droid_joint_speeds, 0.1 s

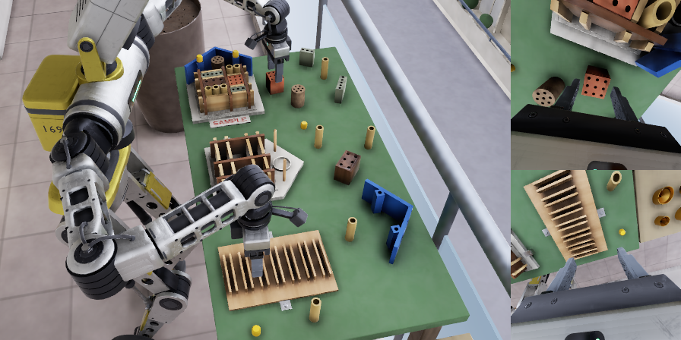R joints 108 68 -98 105 -81 97 26, 413 -330 171, 0 0 -100, 20 -98 0, 76. L joints 104 75 -112 103 -88 81 49, 405 397 68, 0 0 -100, -39 92 0, 57. Torso joints 391. Base. Camera 487 -951 1112, -7 67 -74, 100 9 -2

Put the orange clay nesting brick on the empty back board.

[0.00, 0.00, 0.00, 0.01, 0.00, 0.00, 0.00, 0.31, -0.02, 0.02, 0.00, 0.04, -0.02, -0.03, 0.02, 0.48, 0.001, 0.000, 0.000, 0.00]
